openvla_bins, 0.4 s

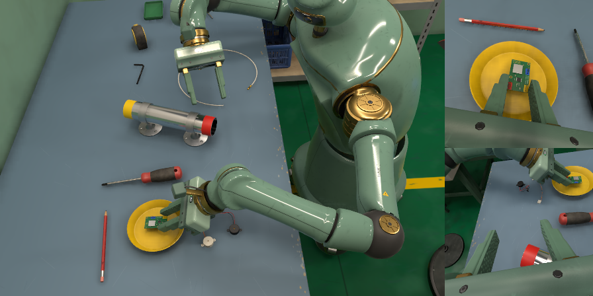R -33 -122 924, 22 97 -1, -97 22 -12, 60. L -128 161 879, -75 41 53, 3 -77 64, 29. Camera 809, -5 -63 -77

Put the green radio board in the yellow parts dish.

128 128 128 128 128 128 139 127 133 133 128 128 128 44
